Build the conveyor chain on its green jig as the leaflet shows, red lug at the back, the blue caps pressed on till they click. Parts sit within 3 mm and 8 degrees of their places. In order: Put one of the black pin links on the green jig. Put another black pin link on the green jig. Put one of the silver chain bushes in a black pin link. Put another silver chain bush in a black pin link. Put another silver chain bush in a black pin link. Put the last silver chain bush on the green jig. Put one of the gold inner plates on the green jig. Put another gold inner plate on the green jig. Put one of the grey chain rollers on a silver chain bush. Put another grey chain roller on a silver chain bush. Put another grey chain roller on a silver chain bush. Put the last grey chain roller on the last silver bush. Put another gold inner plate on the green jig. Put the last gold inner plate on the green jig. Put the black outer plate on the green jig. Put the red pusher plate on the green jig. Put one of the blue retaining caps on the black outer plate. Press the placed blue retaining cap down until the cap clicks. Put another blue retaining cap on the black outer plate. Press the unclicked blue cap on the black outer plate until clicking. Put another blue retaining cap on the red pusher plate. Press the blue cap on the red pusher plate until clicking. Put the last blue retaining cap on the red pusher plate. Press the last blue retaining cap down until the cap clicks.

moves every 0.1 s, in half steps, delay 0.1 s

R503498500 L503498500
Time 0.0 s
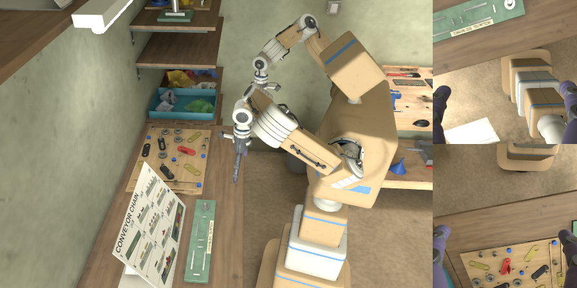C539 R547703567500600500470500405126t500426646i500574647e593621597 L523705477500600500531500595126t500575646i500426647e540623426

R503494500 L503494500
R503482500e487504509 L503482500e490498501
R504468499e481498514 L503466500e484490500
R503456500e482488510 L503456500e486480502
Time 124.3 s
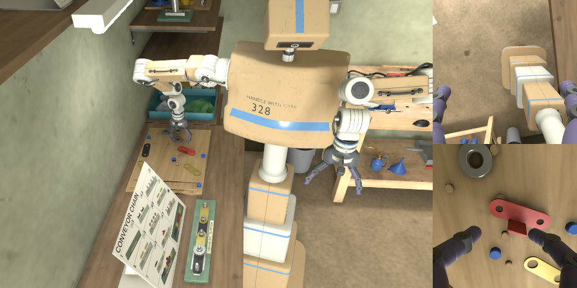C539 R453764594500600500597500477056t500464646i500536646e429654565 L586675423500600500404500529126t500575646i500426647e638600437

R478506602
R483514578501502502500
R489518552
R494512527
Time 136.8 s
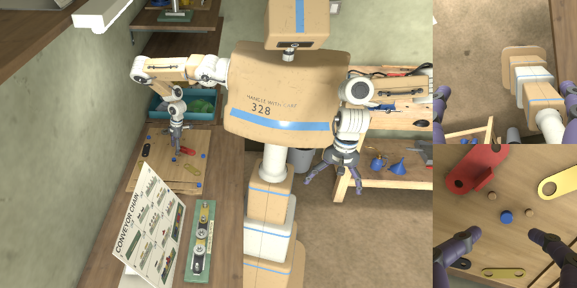C539 R447764577487599496530500405056t500464646i500536647e427650563 L586675423500600500404500529126t500575646i500426647e638600437

R466498607498530504500
R466498607500530506500
R467498606500530506500
R467498606501530504500
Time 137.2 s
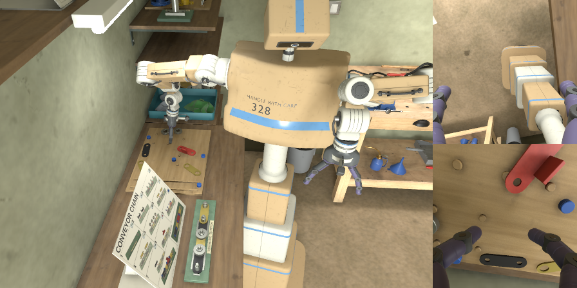C539 R439764600484599498508499400056t500464646i500536647e431657568 L586675423500600500404500529126t500575646i500426647e638600437

R466498607502530506500
R466500604502530506500
R468506600502528506500
R475516581502524506500
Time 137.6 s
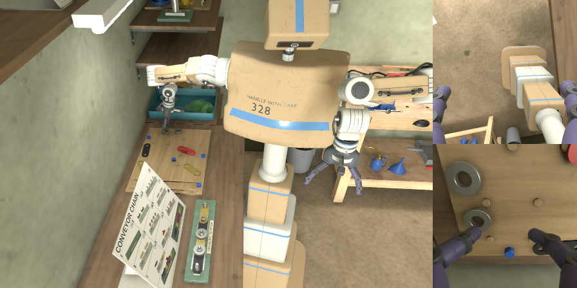C539 R431765626482598503483500401056t500464646i500536647e442666580 L586675423500600500404500529126t500575646i500426647e638600437

R482520556502518506500
R491514529501510504500
hold
hold
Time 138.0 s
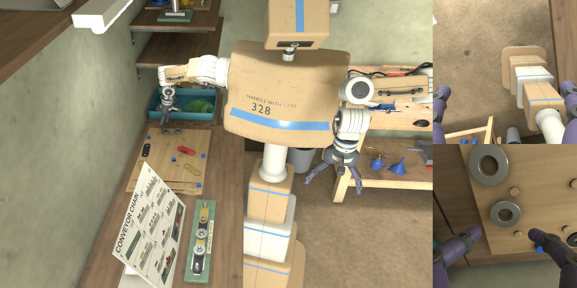C539 R428768633481598504475499403056t500464646i500536647e450669587 L586675423500600500404500529126t500575646i500426647e638600436

hold
R501498502501500502500
R501500502
R503512500
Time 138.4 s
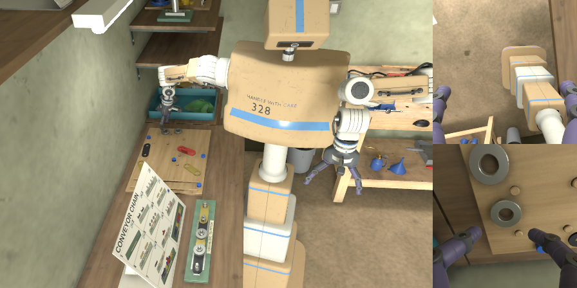C539 R428768633480598505475500403056t500464646i500536647e449669586 L586675423500600500404500529126t500575646i500426647e637600437

R504526499
R503534500
R504540499t500505500i500495500
R505534496500500500500
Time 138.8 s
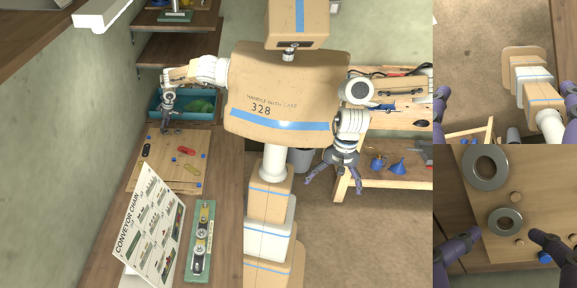C539 R428775633480598505475500403055t500464646i500536647e454673588 L586675423500600500404500529126t500575646i500426647e637600436

R503518500t500505500i500495500e559524522
R501504504501500502500t500505500i500495500e544514517
R501498504t500499500i500495500e519504507
Rt500502499i500495499
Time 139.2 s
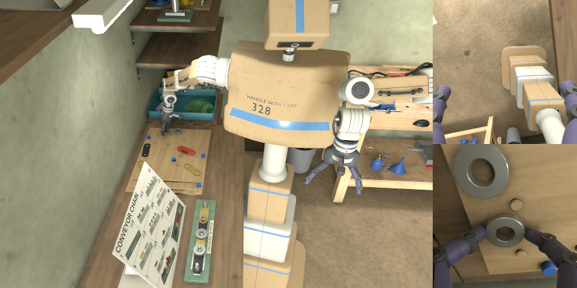C539 R428779633480598505475500403043t500470646i500530647e466678592 L586675423500600500404500529126t500575646i500426647e637600437

Rt500509498i500486497
Rt500517496i500478493
Rt500518495i500475491
Rt500518495i500474491
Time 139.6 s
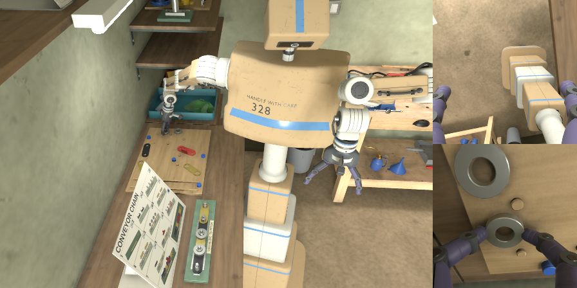C539 R428779633480598506475500403039t500472646i500527646e466678592 L586675423500600500404500529126t500575646i500426647e637600437

hold
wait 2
R508494491497498500500e455492479
R505474496500498500500e420480464
R498456504e429476467
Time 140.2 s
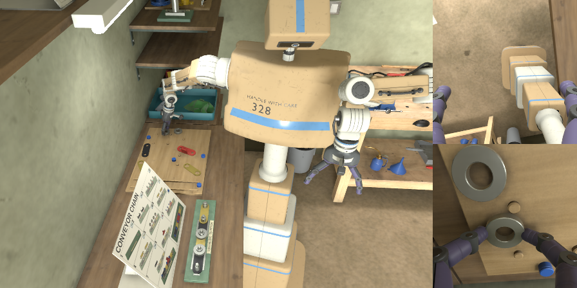C539 R429778632480598504476499403039t500472646i500527646e462677591 L586675423500600500404500529126t500575646i500426647e637600437

R507450486500492500500e435472462
R518444463500480500500e428466454
R524446442500474500500e432454456
R531466417499472498500e442456455
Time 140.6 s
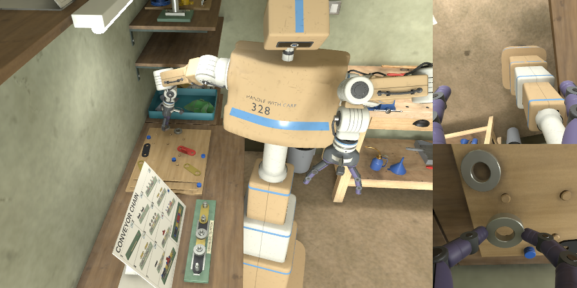C539 R431766626479598504488501401039t500472646i500527646e442668579 L586675423500600500404500529126t500575646i500426647e638600437

R539486399499468498500
R541496395499466498500
R541498392499466498500
R541498395499466498500
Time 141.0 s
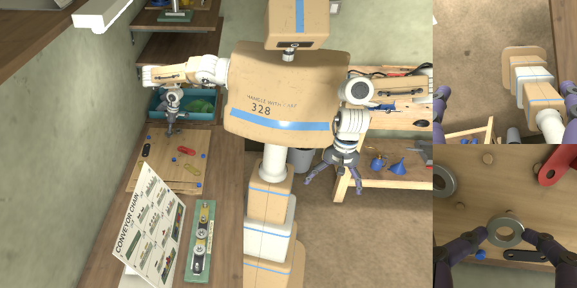C539 R439765603478598499511501401039t500472646i500527646e433661570 L586675423500600500404500529126t500575646i500426647e637600437

R543500394497466497500
R543500394497466497500
R541498398499468498500
R541498395497466500500
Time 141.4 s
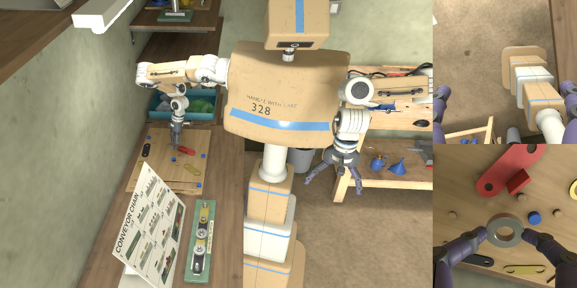C539 R448765580480598494536501407039t500472646i500527646e430657565 L586675423500600500404500529126t500575646i500426647e638600437

R541498398497466500500
R540498396499466498500
R540498396499468498500
R541498398499468498500
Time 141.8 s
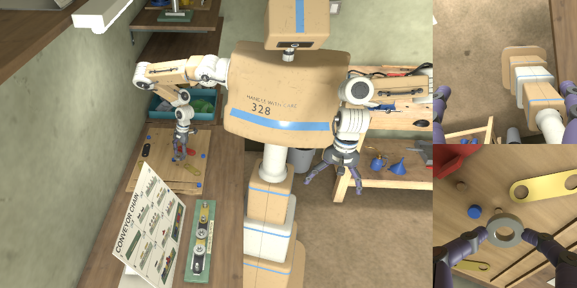C539 R455765560482598489555501417039t500472646i500527646e429657563 L586675423500600500404500529126t500575646i500426647e638600437

R542496397499468498500
R542496399500468500500
R542498399499468498500
R541498398499468498500
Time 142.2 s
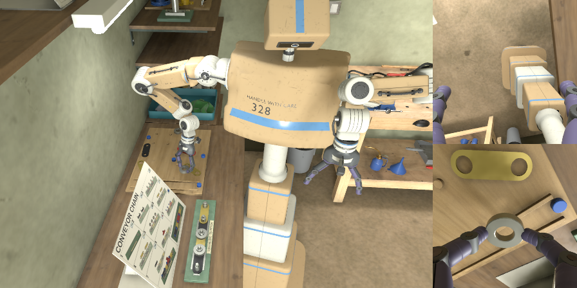C539 R464765537486598485574501433039t500472646i500527646e428661559 L586675423500600500404500529126t500575646i500426647e637600437

R541498398499468498500e497524444
R540496403500468500500e497528433
R541496401500468500500e505536418
R538498403500470500500
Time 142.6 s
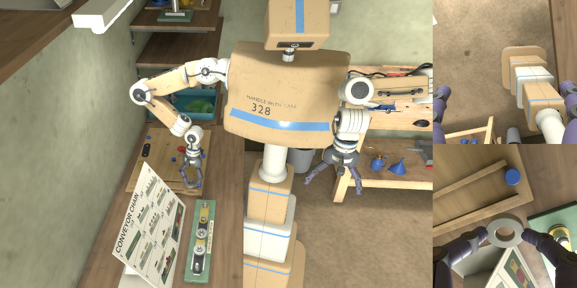C539 R473765514490598481588500453039t500472646i500527646e428667548 L586675423500600500404500529126t500575646i500426647e637600437

R536498402500470500500
R535498406503470500500
R533500416503472500500
R530500425503478500500
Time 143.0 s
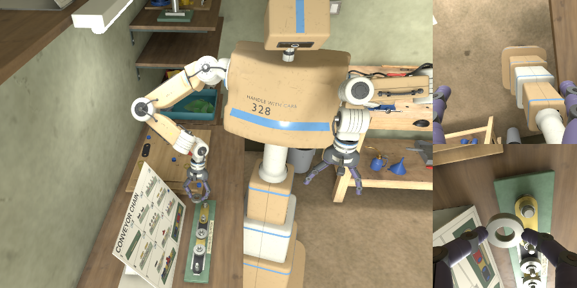C539 R481765490495598479597500477039t500472646i500527646e434676524 L586675423500600500404500529126t500575646i500426647e638600437

R528500435503480500500
R523502448500484500500
R517504461500488500500
R512506474500490500500
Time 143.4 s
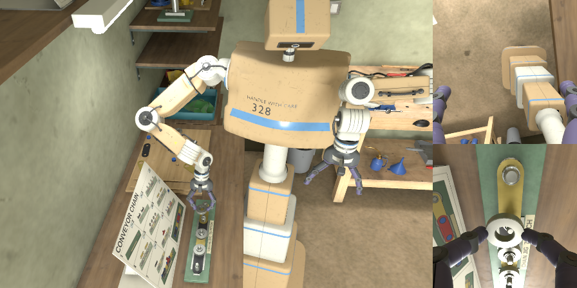C539 R486766479498598479599500489039t500472646i500527646e438679515 L586675423500600500404500529126t500575646i500426647e638600437

R507504486500494500500
R505502496
R503498500
hold
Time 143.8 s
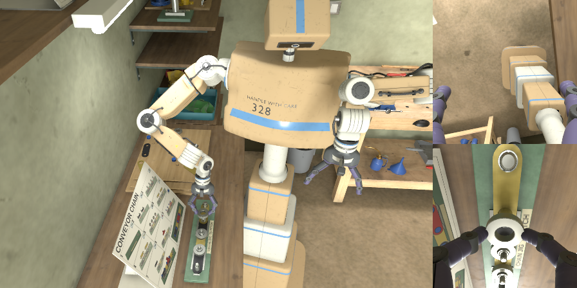C539 R487767476499598480600500492039t500472646i500527646e440680512 L586675423500600500404500529126t500575646i500426647e638600437

hold
R501506502
R501518502
R500520503
R500514503e502500496
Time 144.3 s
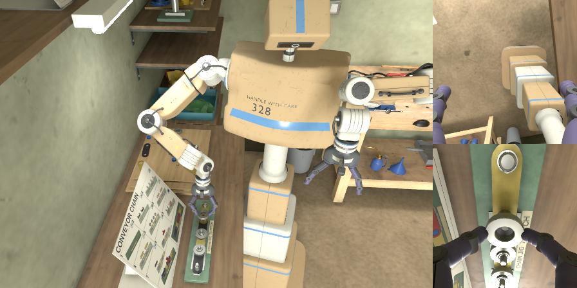C539 R487770476499598480600500492039t500472646i500527646e441681513 L586675423500600500404500529126t500575646i500426647e638600437

R500510503e503500495
R503508500
R501510502
R501512502
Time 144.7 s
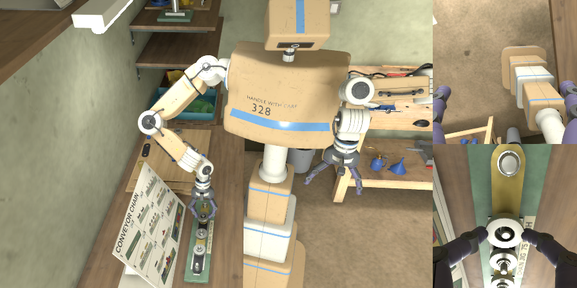C539 R487773476499598480600500492039t500472646i500527646e441681513 L586675423500600500404500529126t500575646i500426647e638600437

R501512502
R501510502
hold
hold
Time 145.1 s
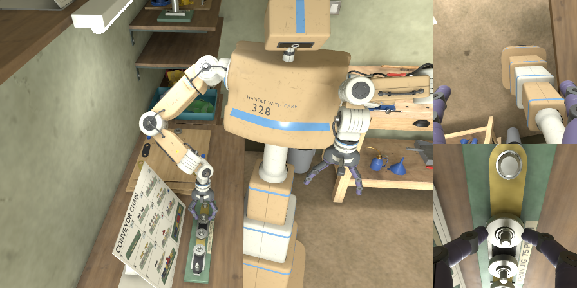C539 R487776476499598480600500492039t500472646i500527646e442682513 L586675423500600500404500529126t500575646i500426647e638600437

hold
Rt500509498i500487497
Rt500499500i500499500
Rt500498500i500502500
Rt500496500i500504500
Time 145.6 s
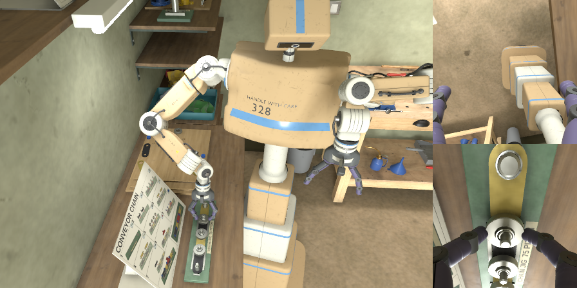C539 R487776476499598480600500492041t500471646i500528646e442682513 L586675423500600500404500529126t500575646i500426647e638600437

Rt500494500i500506500
hold
Rt500497500
hold
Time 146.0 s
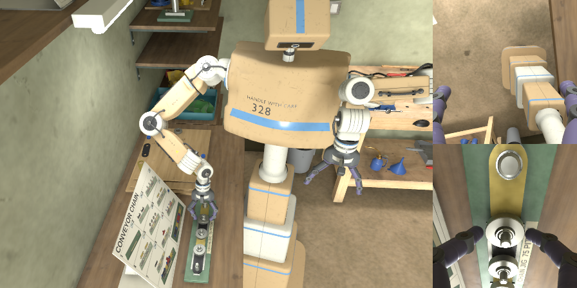C539 R487776476499598480600500492053t500465646i500534646e441682513 L586675423500600500404500529126t500575646i500426647e638600437

hold
hold
R503474503
R501452507t500499500i500502500
R492446531501500502500
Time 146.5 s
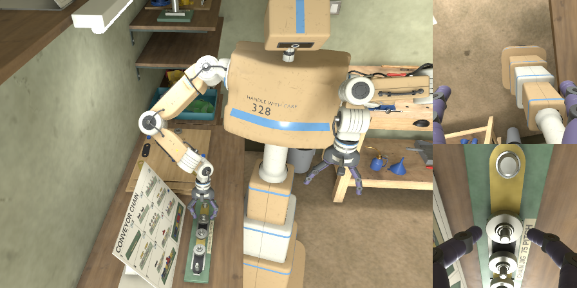C539 R487773476499598479600499492054t500465646i500534646e441682513 L586675423500600500404500529126t500575646i500426647e638600437

R485452561504500502500i500501500
R480470584
R475486599504500499500
R475496605504500499500
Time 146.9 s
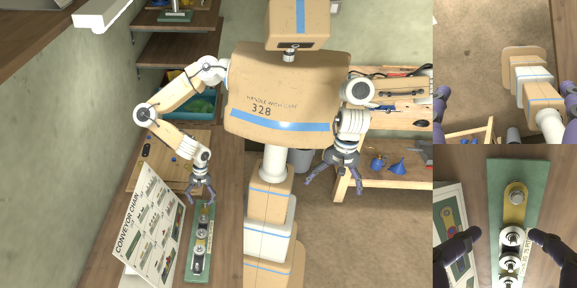C539 R482764493499598482600500492056t500464646i500536646e433676524 L586675423500600500404500529126t500575646i500426647e638600437

R476500606504500499500
R476498606504500499500
R476498606504500499500
R476498603
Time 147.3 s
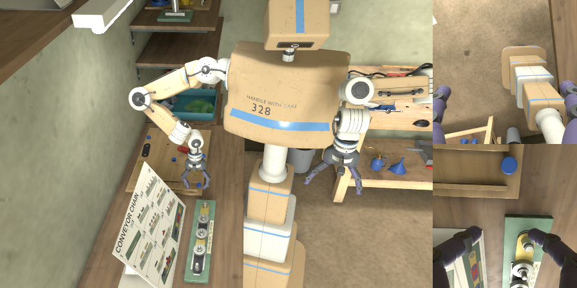C539 R477765516499599486600500492056t500464646i500536646e428667545 L586675423500600500404500529126t500575646i500426647e638600437

R475496605503500500500
R473496603
R473498600500500500500
R473496603501500502500
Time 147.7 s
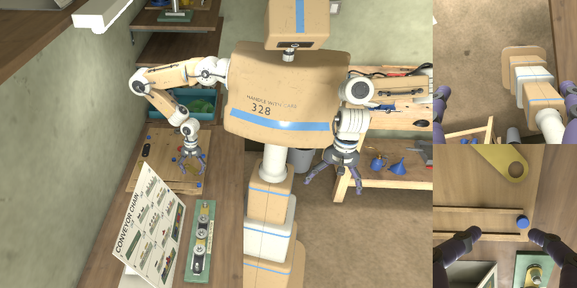C539 R472765536499599488600500492056t500464646i500536646e427659555 L586675423500600500404500529126t500575646i500426647e638600437

R475496602503500500500
R475498602503500500500
R476498603503500500500
R476496603503500500500
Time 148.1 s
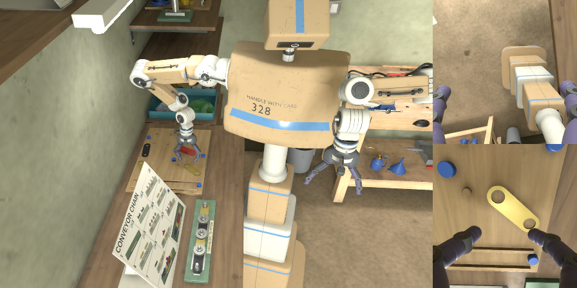C539 R465764561500600491600500492056t500464646i500536646e428653562 L586675423500600500404500529126t500575646i500426647e638600437

R476498603503500500500
R478498602503500500500
R478498602504500502500
R478498602504500502500
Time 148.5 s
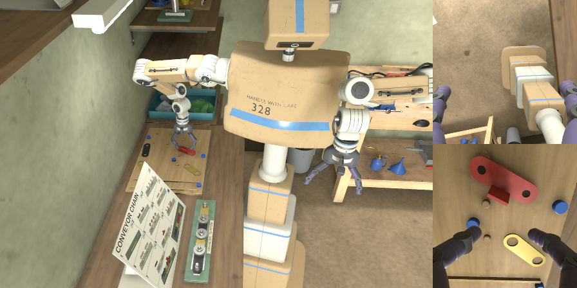C539 R459764583500600493600500493056t500464646i500536646e429655566 L586675423500600500404500529126t500575646i500426647e638600437

R478496602504500502500
R476496603504500502500
R476498606506502500500
R476498603
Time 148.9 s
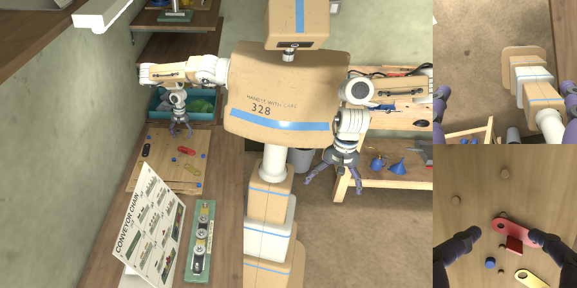C539 R453764606500600496600499492056t500464646i500536646e434661572 L586675423500600500404500529126t500575646i500426647e638600437

R476498603504500502500
R476502603505500503500
R478506596505500503500
R482514580504500502500
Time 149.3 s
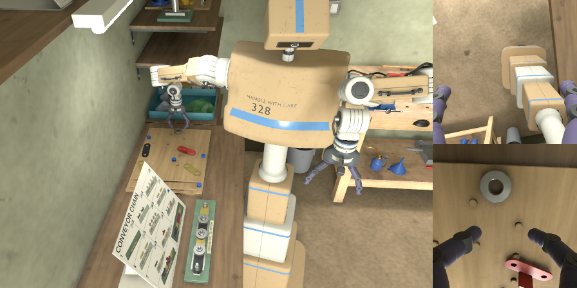C539 R448765628501600498600499492056t500464646i500536646e446667584 L586675423500600500404500529126t500575646i500426647e638600437

R488520550
R493514525503500503500
R498504510
hold
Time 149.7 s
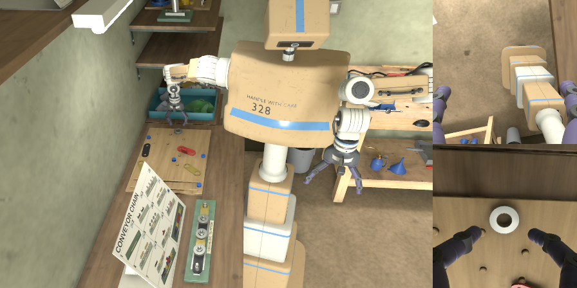C539 R446768635501600499600499492056t500464646i500536646e456669591 L586675423500600500404500529126t500575646i500426647e637600437

hold
hold
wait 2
R502498499
hold
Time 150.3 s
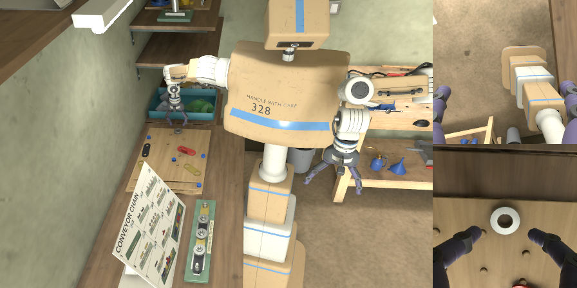C539 R446768635500600500600500492056t500464646i500536646e455670591 L586675423500600500404500529126t500575646i500426647e637600437

hold
R503498500
hold
R503504500
R503518500
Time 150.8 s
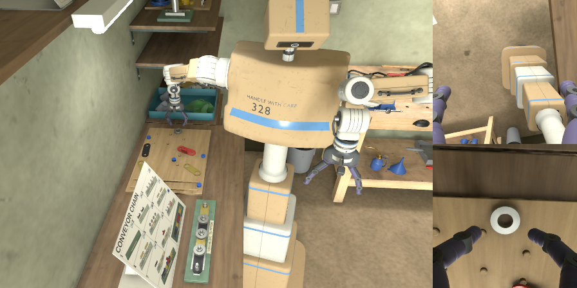C539 R446769635500600500600500492056t500464646i500536646e456670591 L586675423500600500404500529126t500575646i500426647e637600437

R504530499
R504532499
R504530502501500502500t500501500i500499500
R500522506t500505500i500495500
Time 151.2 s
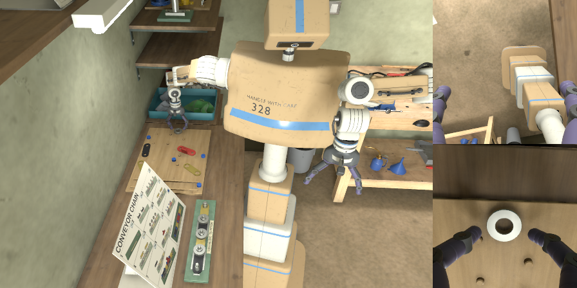C539 R446776634500600500600500492055t500464646i500536646e466675595 L586675423500600500404500529126t500575646i500426647e637600437

R500518503e520514501 Le498500501
R501510502t500505500i500495500e516504497
Rt500505500i500495500e507500496
R503504497i500495500
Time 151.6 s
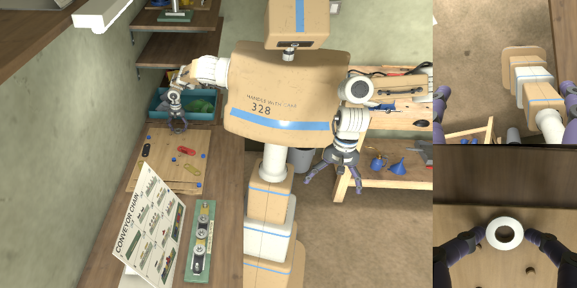C539 R446779635500600500600500492046t500469646i500531646e469676595 L586675423500600500404500529126t500575646i500426647e637599437

Ri500496499
Rt500508498i500486497
Rt500515495i500477492
Rt500517495i500475492
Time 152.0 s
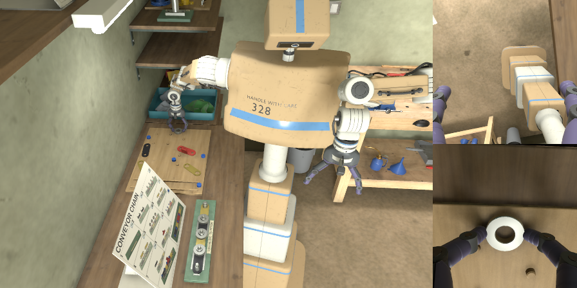C539 R446779635500600500600500492041t500471646i500529646e469677595 L586675423500600500404500529126t500575646i500426647e637600437

Rt500518494i500474491
Rt500518495
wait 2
R502488499
R502470496
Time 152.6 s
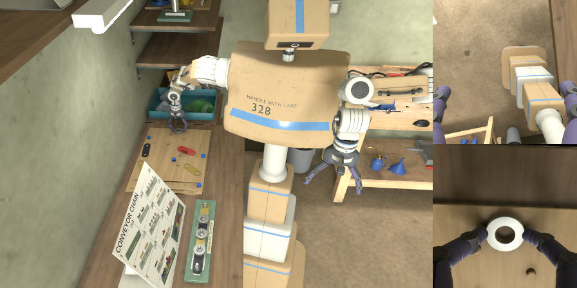C539 R446779635500600500600500492039t500472646i500528646e469677595 L586675423500600500404500529126t500575646i500426647e637600437

R505454485499500498500
R510444475e403462450
R514442464500500500500
R516454446501500502500
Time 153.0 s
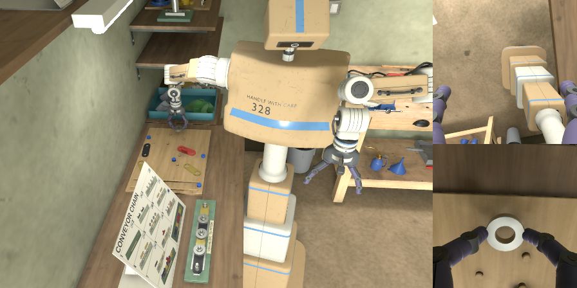C539 R447771631500600500600500492039t500472646i500528646e452670589 L586675423500600500404500529126t500575646i500426647e637600437

R527472418
R532488403
R532496397497500497500
R534498396
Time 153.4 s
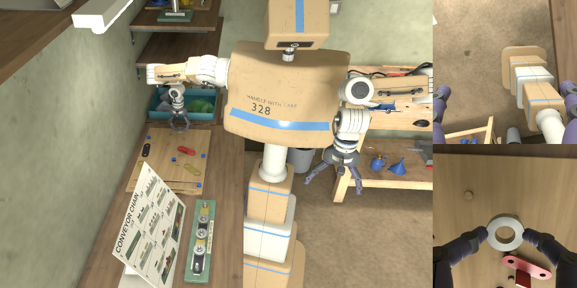C539 R452765613498600501600502492039t500472646i500528646e435660573 L586675423500600500404500529126t500575646i500426647e637600437

R534500396
R534500396
R534498399
R535498397
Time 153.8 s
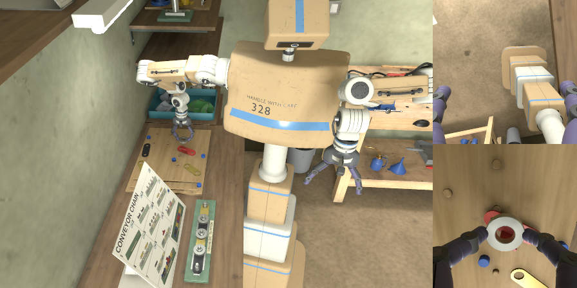C539 R459765590499600501600501492039t500472646i500528646e430655566 L586675423500600500404500529126t500575646i500426647e637600437

R534498399
R532498400
R532498397
R532498403
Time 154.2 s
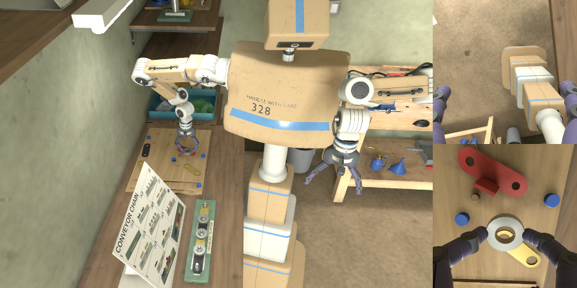C539 R466765568499600500600501492039t500472646i500528646e428654563 L586675423500600500404500529126t500575646i500426647e637600437

R534498399
R533498402
R535496400
R535496400
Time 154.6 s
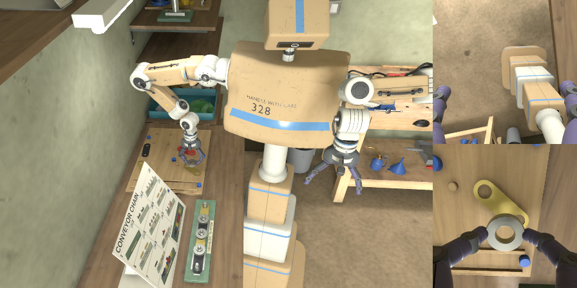C539 R473765545500600500600500492039t500472646i500528646e428660558 L586675423500600500404500529126t500575646i500426647e637600437

R532498403502500499500
R531498401
R529498403e526576390
R527500407e532560384
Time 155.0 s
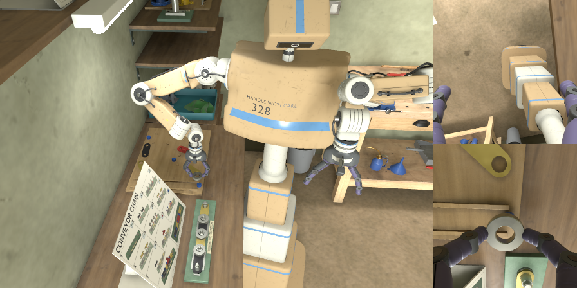C539 R480765523501600499600499492039t500472646i500528646e431675540 L586675423500600500404500529126t500575646i500426647e637600437

R529500411e534544387
R526500424e532522397
R524500434501500502500e526504405
R521502448e522494425
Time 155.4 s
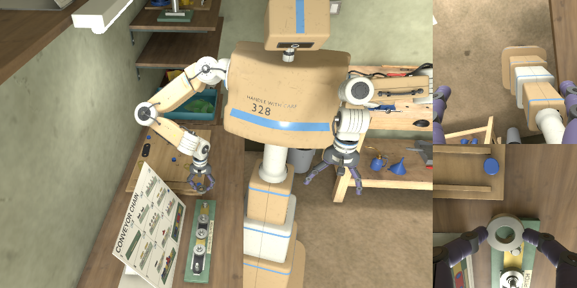C539 R485765506500600500600500492039t500472646i500528646e436680523 L586675423500600500404500529126t500575646i500426647e638600437

R517504456e520492440
R512504468e514494458
R508504482
R503502492
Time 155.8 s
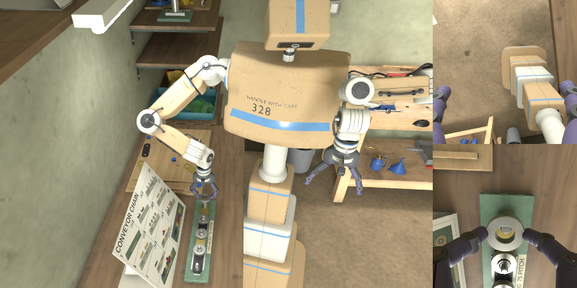C539 R488767496500600500600500492039t500472646i500528646e440679511 L586675423500600500404500529126t500575646i500426647e638600437

R503500497
hold
hold
R501498502
